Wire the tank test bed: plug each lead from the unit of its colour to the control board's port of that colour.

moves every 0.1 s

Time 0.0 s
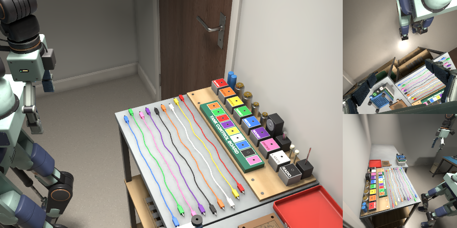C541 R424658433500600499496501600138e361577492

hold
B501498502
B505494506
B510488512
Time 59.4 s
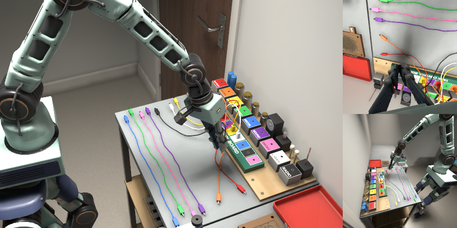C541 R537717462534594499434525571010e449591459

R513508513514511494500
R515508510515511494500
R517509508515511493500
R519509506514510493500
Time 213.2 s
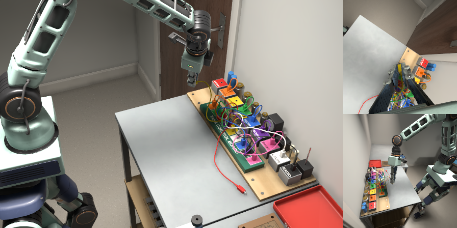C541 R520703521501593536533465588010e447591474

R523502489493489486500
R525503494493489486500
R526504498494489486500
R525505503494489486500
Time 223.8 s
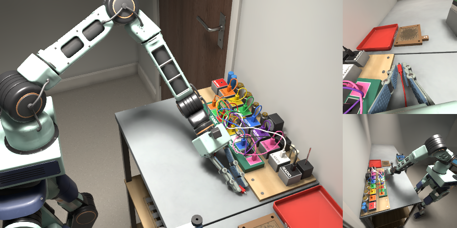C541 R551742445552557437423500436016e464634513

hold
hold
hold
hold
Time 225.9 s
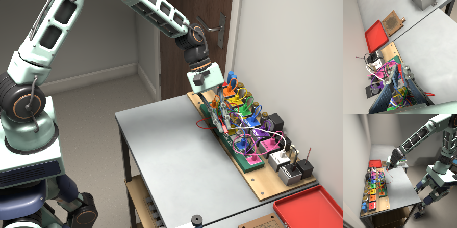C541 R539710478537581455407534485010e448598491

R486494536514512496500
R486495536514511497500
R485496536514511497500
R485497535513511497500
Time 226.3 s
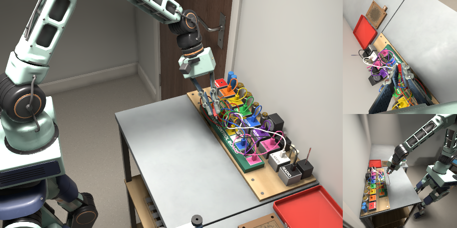C541 R533707494535588467409540510010e443594490

R485498535513511497500
R485498536514511497500
R485499536514512497500
R485498536514512497500
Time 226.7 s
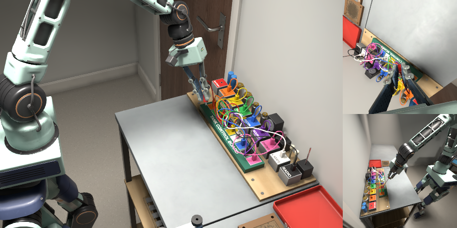C541 R526706510534592480415539534010e438592491

R486499535514511496500
R486499537514511496500
R487500537514512497500
R490501538514512497500
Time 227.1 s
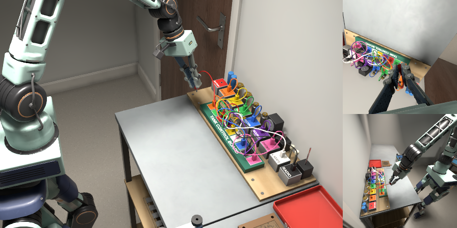C541 R519706526537593493424535556010e434591492

R493502538514511496500
R496502538514511496500
R504503536514511496500
R513505533514511496500
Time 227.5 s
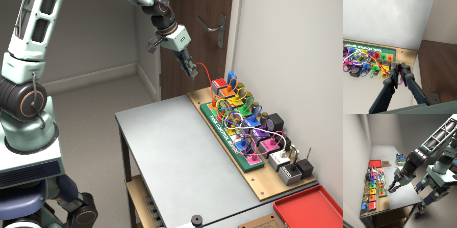C541 R518707542542591505438525574010e432592497

R524508527514511496500
R531510520514511496500
R534513516515511496500
R534516514514511496500
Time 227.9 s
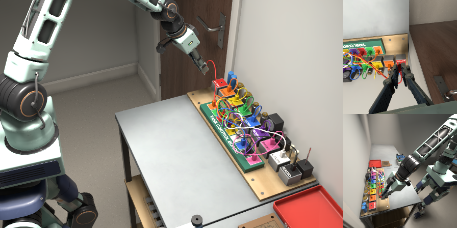C541 R530712552548586516453510587010e438598503

R532519512511509497500
R529521510508506497500
R522517508505503498500
R515511505
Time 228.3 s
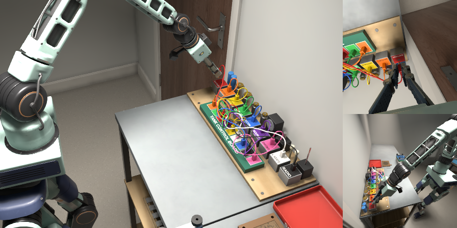C541 R542720557553582522462500592010e446607508

R509507503
R505505502
hold
R501500500
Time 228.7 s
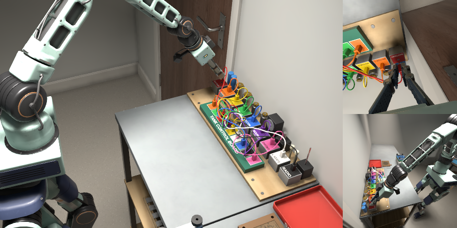C541 R545722558553582522462500592010e449610508

hold
hold
R499504500
R499509500
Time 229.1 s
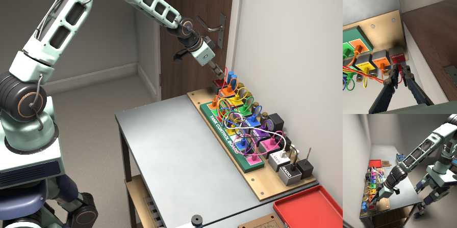C541 R545723558553582522462500592010e449610509

R500510500
R500507500
R499505500
R499506500
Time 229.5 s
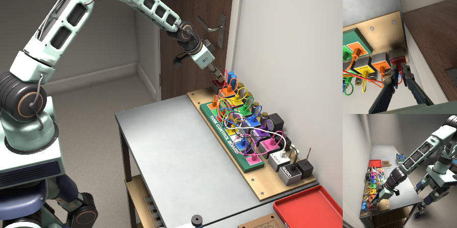C541 R545726558553582522462500592010e450612510

R499508500500500501500
R499511499499500502500
R498516499
R497519499498500503500
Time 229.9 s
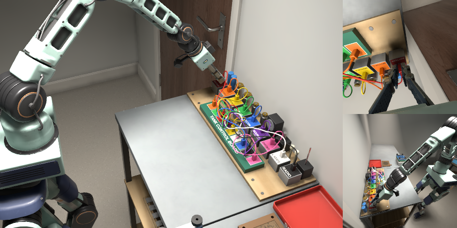C541 R545727558554581522462500592010e450613510

R496517499
R496516499
R497512499499500503500
R497508499
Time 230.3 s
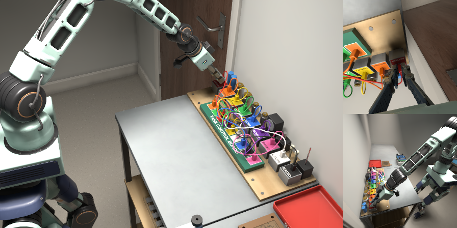C541 R545727558555581523462500592010e450613511

R498505499499500503500
R498503499499500502500
hold
hold
R498500500
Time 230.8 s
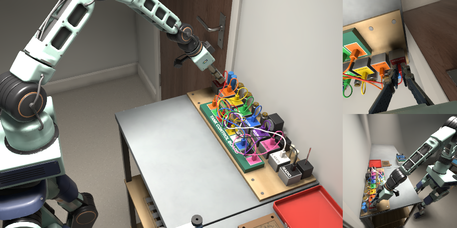C541 R545727558554581522462500592010e450613511

R498498500
R498495500
R498492499
R498488499
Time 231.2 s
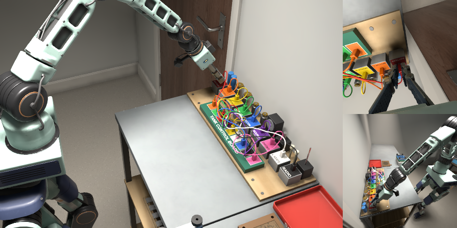C541 R545727558553582522462500592011e450612510

R498485500
R498485500
R499495500
hold
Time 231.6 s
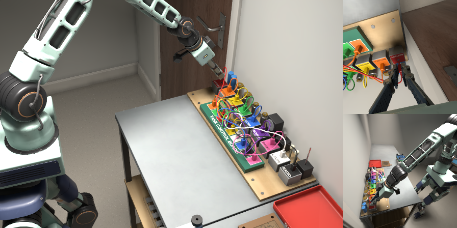C541 R545722558553582522462500592010e449610508

R500499500
hold
hold
R500505500
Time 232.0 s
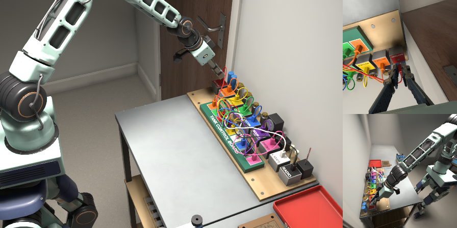C541 R545722558553582522462500592010e449610508

R501509500
R501509500
R500507500
R499505500
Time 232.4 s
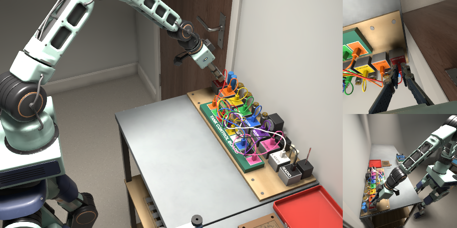C541 R545726558553582522462500592010e450612510

R499506500
R499507499500500501500
R499510499499500502500
R498515499
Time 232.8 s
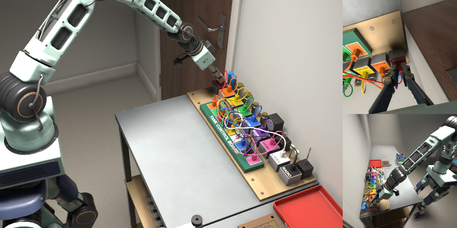C541 R545727558553582522462500592010e451612510

R497518499
R497517499
hold
R498509499
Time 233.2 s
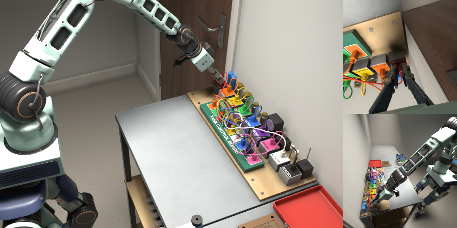C541 R545728558554581522462500592010e450613511

R499504500499500503500
R499502500499500502500
R499500500
hold
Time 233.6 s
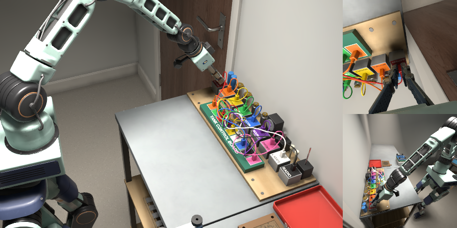C541 R545728558553582522462500592010e450613511

hold
R499497500
R499495500
R499492500
R499489500500500499500
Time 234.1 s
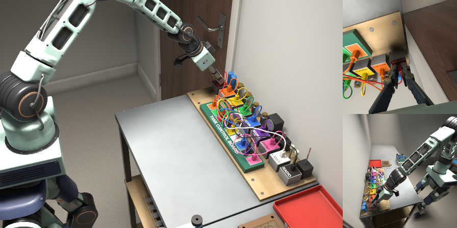C541 R545728558553582521462500593010e450613510

R499485500501500497500
R499482500502500495500
R499484499503500494500
R498494499502500495500
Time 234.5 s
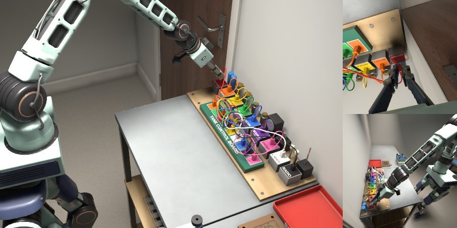C541 R545722558557579524462500592010e447610511

hold
R500499500
hold
hold
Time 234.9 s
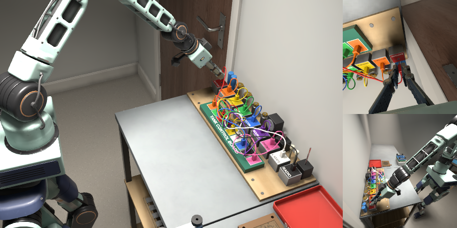C541 R545722558559577524462500593010e445610512

R500505500
R499509500
R500508500
R500506500
